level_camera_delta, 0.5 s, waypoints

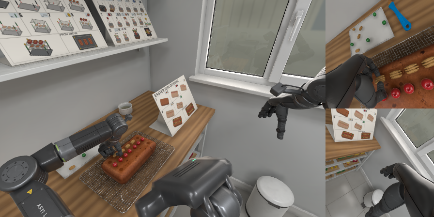R 373 328 435, 0 100 0, 5 0 100, 96, tips 15 -12 123, 21 106 124, 4 106 125, -13 107 122, -28 104 102. L -226 586 524, 23 97 -9, 90 -24 -36, 5, tips 17 -33 106, 18 -61 108, 7 -45 63, -10 -43 56, -22 -42 51. Base. Camera 679, 0 52 86, 100 0 0

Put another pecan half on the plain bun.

R499500500500500500500t500500500 L500504500500500500495t500497499i501506497m500500500r500501500l500500500 B500500500
